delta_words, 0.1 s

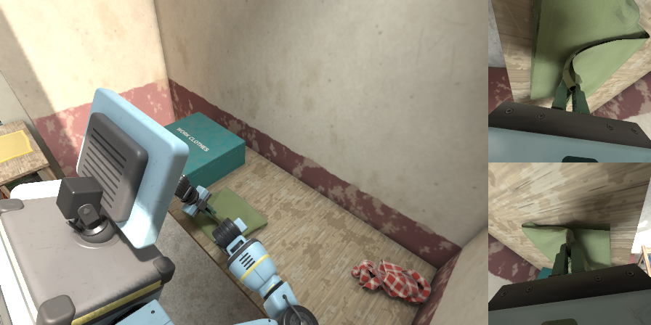R -17 859 555, 10 84 53, -75 41 -52, 7. L -114 855 648, 53 84 7, 55 -41 73, 11. Base. Camera 924, 1 66 75, 100 -2 0

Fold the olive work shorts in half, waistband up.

R left 5 down 16 near 4 tipaway 2 cw 1 tipright 2 close 2 L left 5 down 15 near 6 tipaway 2 ccw 1 tipright 2 close 4 B500500500
